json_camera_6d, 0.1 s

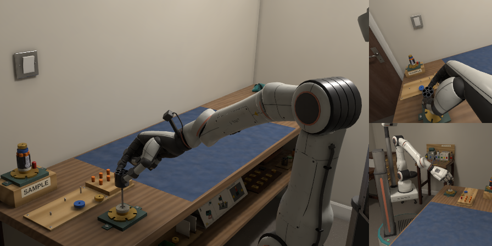R -176 144 1261, -68 73 -6, -43 -33 84, 20, tips 22 38 176, 22 93 178, 10 64 89, -14 61 80, -31 59 73. Base. Camera 703, 3 -94 -33
{"arm": {"position": [-0.176, 0.144, 1.261], "rotation": [-0.597, -0.595, -0.538, -0.426, -0.333, 0.841], "gripper": 0.020, "thumb": [0.022, 0.038, 0.176], "index": [0.022, 0.093, 0.178], "middle": [0.010, 0.064, 0.089], "ring": [-0.014, 0.061, 0.080], "little": [-0.031, 0.059, 0.073]}, "base": [0.000, 0.000, 0.000]}

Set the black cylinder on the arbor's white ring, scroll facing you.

{"arm": {"position": [-0.176, 0.147, 1.262], "rotation": [-0.597, -0.597, -0.537, -0.425, -0.332, 0.842], "gripper": 0.004, "thumb": [0.023, 0.049, 0.174], "index": [0.023, 0.082, 0.175], "middle": [0.010, 0.064, 0.089], "ring": [-0.015, 0.060, 0.080], "little": [-0.030, 0.059, 0.073]}, "base": [0.000, 0.000, 0.000]}
